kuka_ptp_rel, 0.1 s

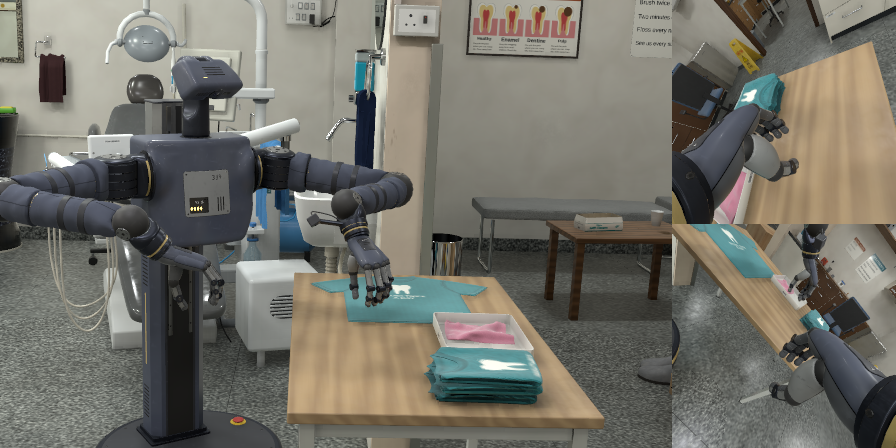R joints 87 66 -92 109 -62 48 132, 488 -190 154, 9 15 -98, 22 96 17, 43, tips 15 18 124, 21 76 125, 4 76 125, -12 77 122, -27 79 109. L joints 80 49 -83 111 51 -75 66, 566 181 133, 0 0 -100, -100 0 0, 44, tips 15 -18 124, 21 -76 125, 4 -76 126, -12 -77 121, -28 -79 109. Torso joints 555. Base. Camera 2115 -910 705, -82 53 -21, 54 84 3

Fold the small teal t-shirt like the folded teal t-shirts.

R: GRIP(43.8)
L: GRIP(43.7)
SET_base({forward -14.4, left 0.0, turn_left 0.01})
